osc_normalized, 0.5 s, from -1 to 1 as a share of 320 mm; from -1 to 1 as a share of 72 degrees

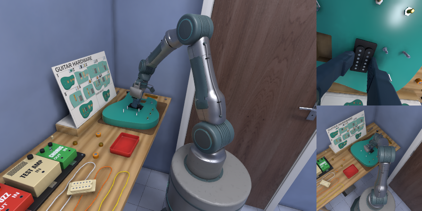R 494 -243 64, 21 12 -97, -9 99 11, 35. Base. Camera 85 601 575, 26 -84 -47, -94 -34 9

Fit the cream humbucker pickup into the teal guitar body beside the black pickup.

[0.001, 0.001, -0.001, 0.001, -0.003, 0.000, -0.20, 0.000, 0.000, 0.000]
